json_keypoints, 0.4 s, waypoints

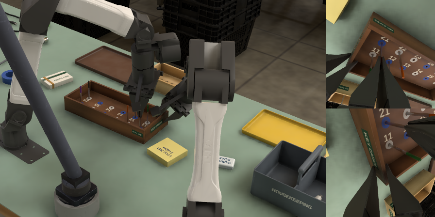R 375 56 38, 11 56 -82, -10 83 55, 18. L 316 89 65, 20 10 -97, -44 90 0, 3. Camera -612 -701 875, 66 51 -54, 63 -77 5
{"right": {"points": [361.7, -11.1, 136.6, 376.9, 40.2, 27.6, 373.2, 71.5, 48.4]}, "left": {"points": [291.7, 76.5, 182.3, 311.0, 99.0, 65.5, 320.9, 78.6, 65.4]}}

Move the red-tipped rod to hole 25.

{"right": {"points": [362.0, -11.1, 136.6, 377.1, 40.8, 27.9, 373.6, 71.1, 48.0]}, "left": {"points": [294.0, 79.6, 203.6, 313.9, 101.0, 86.8, 322.6, 83.0, 86.7]}}
